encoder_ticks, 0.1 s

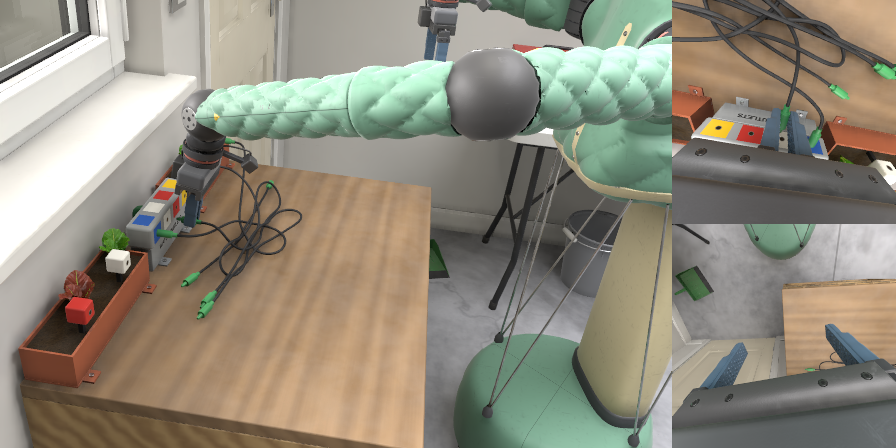R joints 91 41 -75 138 -78 100 -82, 483 -79 302, 0 0 -100, 0 100 0, 110. L joints 98 36 -116 79 95 -62 32, 956 254 80, 17 -3 -99, 18 98 0, 12. Torso joints 633. Camera 777 1308 710, -7 -86 -51, -100 4 8
3087,2515,1194,3615,1161,3185,1113,110,3166,2460,729,2952,3128,1341,2413,12,633

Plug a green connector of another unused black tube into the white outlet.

3087,2515,1194,3615,1161,3185,1113,110,3163,2459,732,2941,3130,1340,2403,0,633
